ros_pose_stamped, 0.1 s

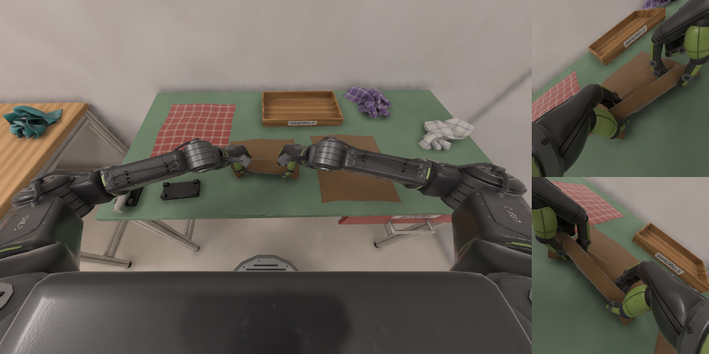R 447 -65 875, -3 21 -98, 96 27 3, 24, tips 23 21 126, 24 63 126, 5 57 125, -10 43 56, -22 42 51. L 446 73 874, -2 -20 -98, -97 25 -3, 0, tips 19 -40 122, 25 -62 125, 6 -47 120, -10 -43 56, -22 -42 51. Base. Head 0 58. Camera 92 0 1389, 53 0 -85, 0 -100 0
right_pose: {position: {x: 0.4468, y: -0.0647, z: 0.8754}, orientation: {x: -0.601, y: -0.792, z: -0.076, w: 0.076}}
right_gripper: {position: 0.0238}
right_thumb: {thumb_x: 0.0230, thumb_y: 0.0212, thumb_z: 0.1259}
right_index: {index_x: 0.0237, index_y: 0.0632, index_z: 0.1261}
right_middle: {middle_x: 0.0053, middle_y: 0.0570, middle_z: 0.1254}
right_ring: {ring_x: -0.0100, ring_y: 0.0433, ring_z: 0.0558}
right_little: {little_x: -0.0219, little_y: 0.0419, little_z: 0.0510}
left_pose: {position: {x: 0.4457, y: 0.0733, z: 0.8738}, orientation: {x: 0.606, y: -0.789, z: 0.073, w: 0.071}}
left_gripper: {position: 0.0002}
left_thumb: {thumb_x: 0.0194, thumb_y: -0.0395, thumb_z: 0.1218}
left_index: {index_x: 0.0247, index_y: -0.0625, index_z: 0.1255}
left_middle: {middle_x: 0.0058, middle_y: -0.0470, middle_z: 0.1200}
left_ring: {ring_x: -0.0104, ring_y: -0.0430, ring_z: 0.0558}
left_little: {little_x: -0.0219, little_y: -0.0416, little_z: 0.0511}
base: {forward: 0.0000, left: 0.0000, turn_left: 0.000}
head: {pan: 0.000, tilt: 1.012}

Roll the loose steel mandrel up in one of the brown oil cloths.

right_pose: {position: {x: 0.4472, y: -0.0647, z: 0.8761}, orientation: {x: -0.600, y: -0.793, z: -0.076, w: 0.075}}
right_gripper: {position: 0.0091}
right_thumb: {thumb_x: 0.0195, thumb_y: 0.0611, thumb_z: 0.1118}
right_index: {index_x: 0.0214, index_y: 0.0452, index_z: 0.1200}
right_middle: {middle_x: 0.0051, middle_y: 0.0424, middle_z: 0.1177}
right_ring: {ring_x: -0.0101, ring_y: 0.0435, ring_z: 0.0556}
right_little: {little_x: -0.0214, little_y: 0.0416, little_z: 0.0514}
left_pose: {position: {x: 0.4455, y: 0.0733, z: 0.8758}, orientation: {x: 0.603, y: -0.791, z: 0.073, w: 0.071}}
left_gripper: {position: 0.0000}
left_thumb: {thumb_x: 0.0184, thumb_y: -0.0609, thumb_z: 0.1122}
left_index: {index_x: 0.0214, index_y: -0.0443, index_z: 0.1193}
left_middle: {middle_x: 0.0048, middle_y: -0.0432, middle_z: 0.1191}
left_ring: {ring_x: -0.0107, ring_y: -0.0433, ring_z: 0.0556}
left_little: {little_x: -0.0214, little_y: -0.0416, little_z: 0.0511}
base: {forward: -0.0002, left: -0.0002, turn_left: 0.000}
